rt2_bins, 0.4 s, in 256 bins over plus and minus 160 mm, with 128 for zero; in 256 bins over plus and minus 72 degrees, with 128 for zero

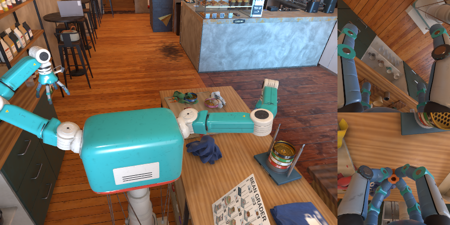R 132 -728 297, 0 0 -100, -72 69 0, 10, tips 0 -12 121, 12 0 121, 0 11 120, -12 0 120. L 332 374 462, 0 0 -100, 0 -100 0, 126, tips 0 73 123, 73 0 123, 0 -73 123, -73 0 123. Base. Camera -751 13 1073, 79 -18 -59, -21 -98 2

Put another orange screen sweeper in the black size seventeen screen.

0 64 85 136 129 128 113 255 128 128 128 128 128 128 128 128 128 128 128 128 128 128 128 128 128 128 0 128 128 128 128 128 128 128 128 128 128 128 128 128 128 128
